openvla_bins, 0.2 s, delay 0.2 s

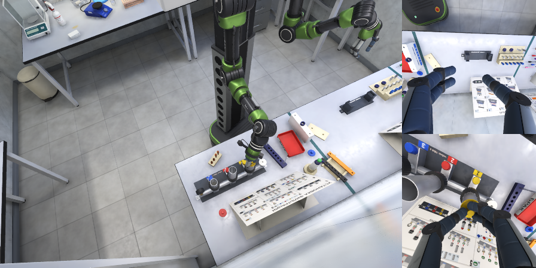R 247 135 1077, 10 48 87, 58 -74 34, 3, tips 0 -11 145, 12 6 146, -12 12 146. L 800 -409 1082, 27 56 79, 91 -42 -2, 48, tips 0 33 145, 12 -32 147, -12 -32 146. Base. Camera 1218, -10 -48 -87

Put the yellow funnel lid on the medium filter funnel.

127 128 126 127 128 127 38 128 123 128 128 136 129 128 133 128 128 128 128 128 128 128 98 128 128 128 128 128 128 128 128 128 128 128 128
